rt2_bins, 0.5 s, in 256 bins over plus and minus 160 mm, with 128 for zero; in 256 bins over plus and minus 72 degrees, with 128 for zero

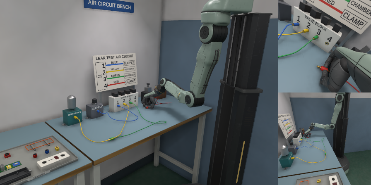R 330 -471 816, 10 10 -99, 67 -74 -1, 0, tips 21 42 127, 25 67 130, 8 53 82, -14 48 73. Base. Camera 616 1113 1413, -13 -95 -28, -99 12 3

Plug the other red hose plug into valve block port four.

0 128 131 154 129 128 122 254 128 128 128 128 127 128 128 129 125 128 129 126 128 128 128
